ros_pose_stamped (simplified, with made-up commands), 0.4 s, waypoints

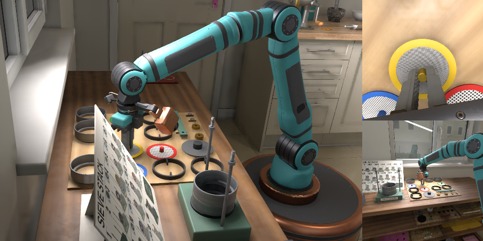R 821 82 33, 0 0 -100, -74 -67 0, 13. Camera 1098 1099 647, -37 -82 -44, -93 37 7
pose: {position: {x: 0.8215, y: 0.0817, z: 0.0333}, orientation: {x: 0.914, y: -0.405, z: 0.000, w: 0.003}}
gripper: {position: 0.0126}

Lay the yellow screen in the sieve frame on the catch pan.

pose: {position: {x: 0.8216, y: 0.0820, z: 0.0750}, orientation: {x: 0.914, y: -0.405, z: 0.000, w: 0.002}}
gripper: {position: 0.0064}
